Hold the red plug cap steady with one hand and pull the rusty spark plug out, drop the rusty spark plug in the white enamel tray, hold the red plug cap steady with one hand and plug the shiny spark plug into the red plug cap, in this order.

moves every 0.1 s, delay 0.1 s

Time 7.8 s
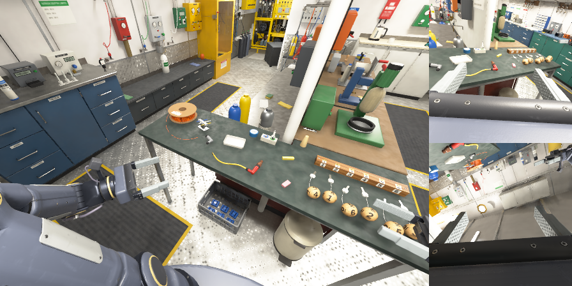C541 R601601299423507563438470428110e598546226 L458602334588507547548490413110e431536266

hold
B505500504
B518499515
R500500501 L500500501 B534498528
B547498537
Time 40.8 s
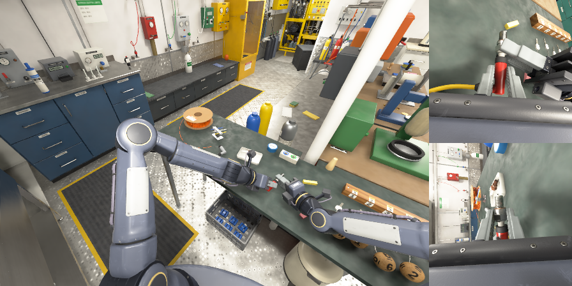C541 R566644358471527592529594481020e620572264 L560645351581557514550446432020e447569334

R494499496502497502500
R493500496493499495500
R492501496487500490500
R493501496484500488500
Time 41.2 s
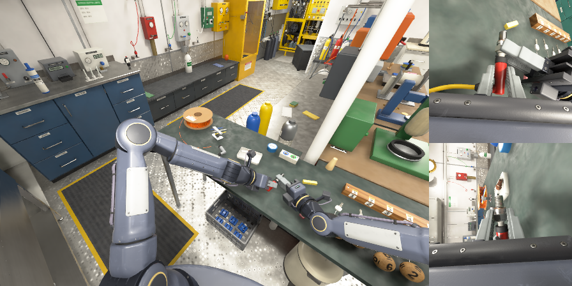C541 R566644358472532591532592478020e618569264 L559645351581557514550446432020e446569334

R494501495483500487500
R494501495484501487500
R495501495484501488500
R495500495486500490500
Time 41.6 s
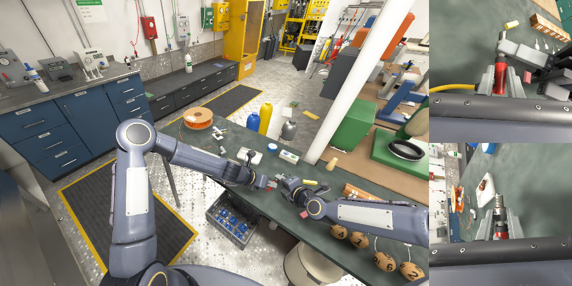C541 R566645358482552583546580460020e605556265 L559645351581557514550446432020e446570334

R495499495491499495500
hold
R495500495
hold
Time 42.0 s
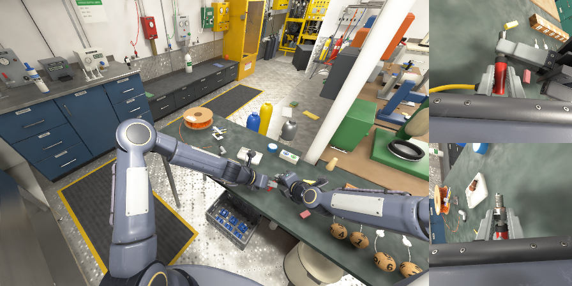C541 R566644357487561578551572453020e595548266 L560645351581556514550446432020e446570334

hold
R493501496503498504500
R493501496508497509500
R493501496512496513500
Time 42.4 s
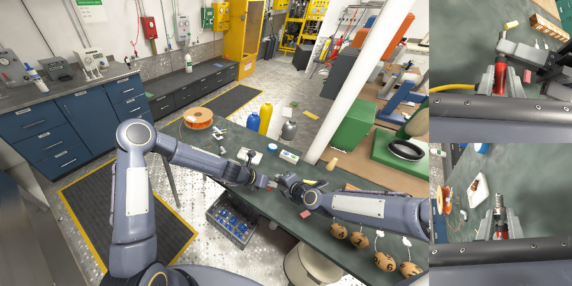C541 R566645358483556581547577457020e600552266 L560645351581557514550446432020e447569334

R493499496514496513500
R492499495516496514500
R492498495516496514500
R493499495515496513500
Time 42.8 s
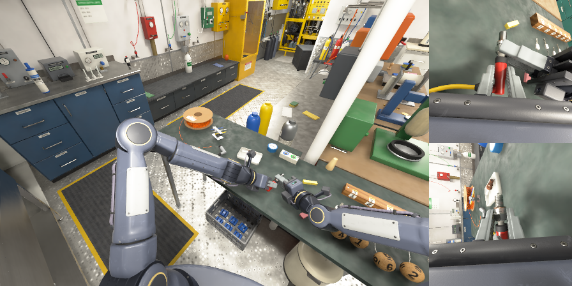C541 R566644357474536589535590474020e613563264 L559645351581557514550446432020e447569334

R493498495512496511500
R493499495508497508500
hold
R493499496
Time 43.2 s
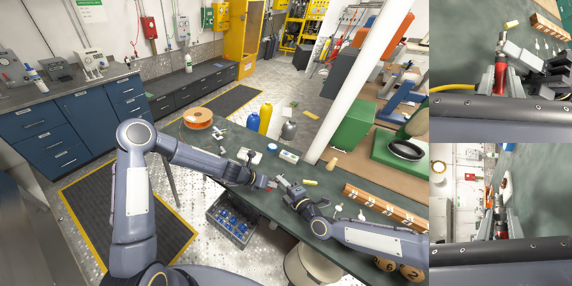C541 R566644357469519593523597488020e625580262 L559645350581557514550446432020e447569334

R493499496
R493499496499498499500
R493500496494498496500
R493501496489499492500
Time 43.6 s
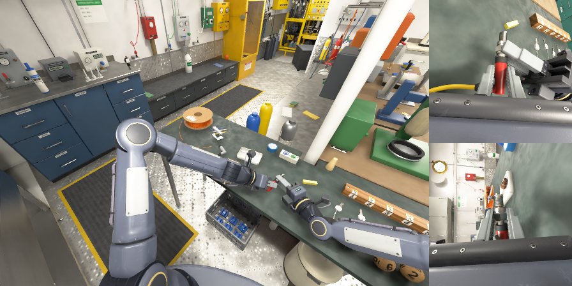C541 R566644357469520593525596488020e625580262 L559645351581557514550446432020e446569334

R493501496486500489500
R493501496485500488500
R494501495484500488500
R495501495483500487500
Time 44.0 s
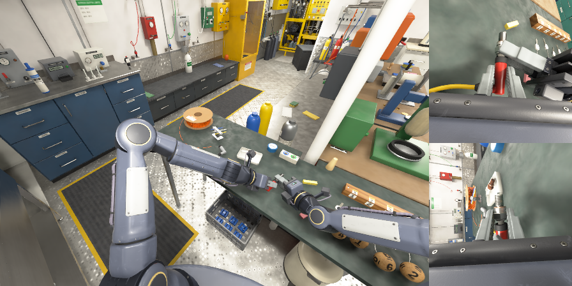C541 R566645357477544587540586467020e610560265 L559645351581557514550446432020e446570334

R495501495484500488500
R495500495486500490500
R495500495491500495500
hold
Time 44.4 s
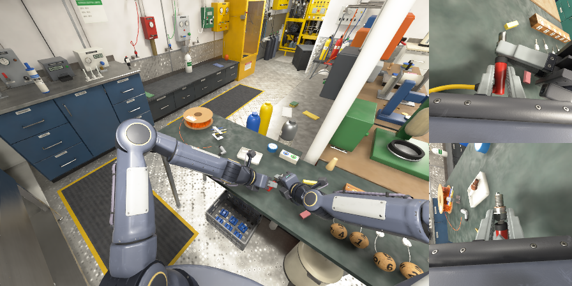C541 R566645357487561578551572453020e595549266 L560645351581557514550446432020e447570334

R495500495
hold
hold
R498499499
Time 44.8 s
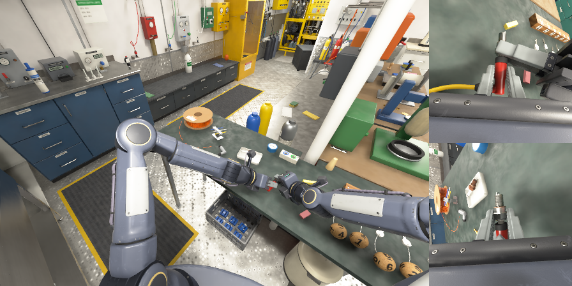C541 R566645357487561578551572452020e595548266 L560645351581557514550446432020e447569334

R501499501
R502499501
hold
hold
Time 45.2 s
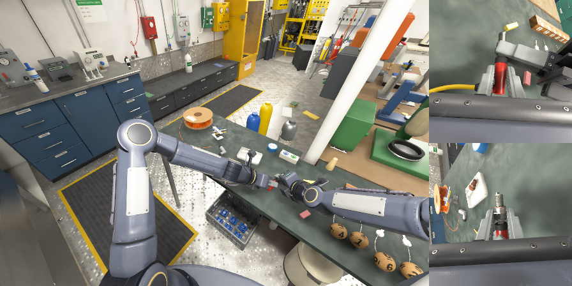C541 R566645358485561578551572453020e596549266 L560645351581556515550446432020e447570334

hold
R499499499499500500515
R499499499499500500506
hold
hold
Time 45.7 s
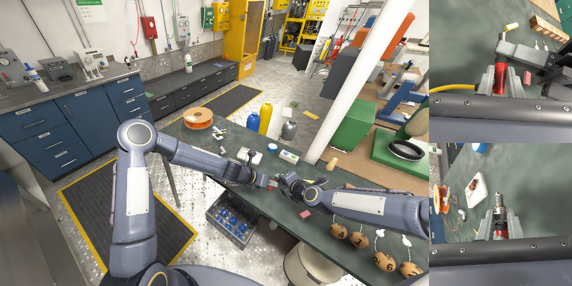C541 R566644358486562577551572452020e595549266 L560645351581556515550446432020e447570334

R499499498500500500500
hold
hold
hold
R501499500
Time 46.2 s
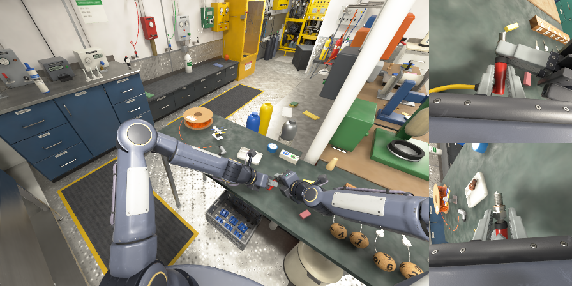C541 R566644358486562577551572452026e595548266 L560645352581556515550446432020e447570335

R503499502
R503499502500500500474
R501499501
hold
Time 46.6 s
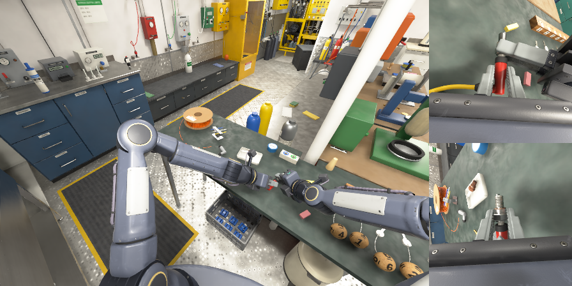C541 R567644358485562577551572452020e596549266 L560645352581556515550446432020e447571335

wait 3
R498500498
R496500496
R494500495
R493500495
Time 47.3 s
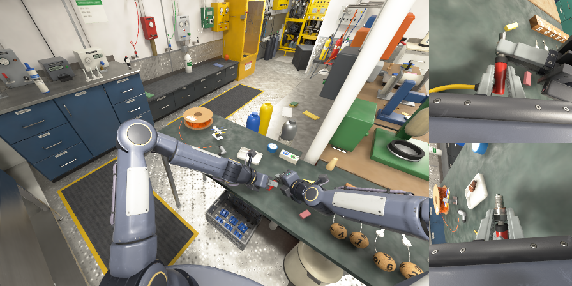C541 R567644358486562577551572452020e596549266 L560645351581556515550446432020e446570335

R493501496504498504500
R494501496509497508500
R495501496513497512500
R494500497515497513500
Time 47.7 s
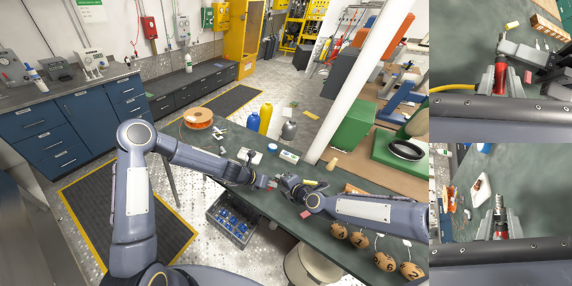C541 R566645358480551584545581461020e606556265 L560645351581557515550446432020e447570334

R493499497516496514500
R494498497515496514500
R494498496514496513500
R494498496513497511500e529545494
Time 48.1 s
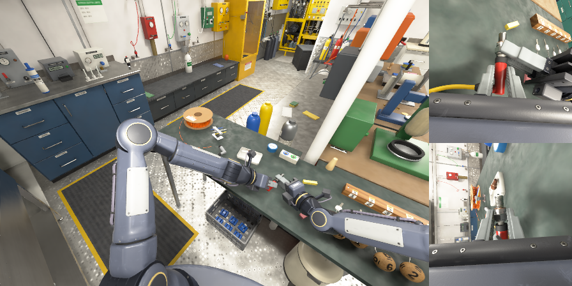C541 R566644358470528591529594481020e623575262 L560645351581557515550446432020e447569334

R494498496508497507500e516528496
hold
R494499497501498501500
hold
